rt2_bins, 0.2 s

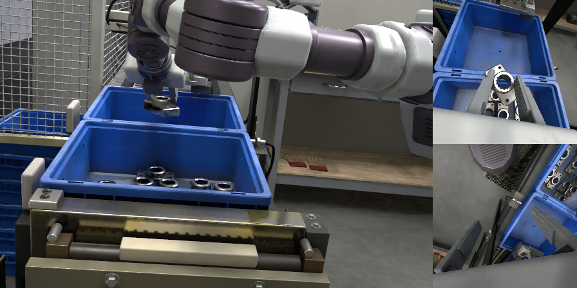R 446 29 1147, 0 0 -100, 0 100 0, 104. L 553 314 1022, 50 -60 -63, -77 -63 -1, 39. Camera -247 997 1238, 65 -70 -28, -71 -70 10

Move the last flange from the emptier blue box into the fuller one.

0 128 128 128 128 128 128 0 128 157 115 127 130 157 255
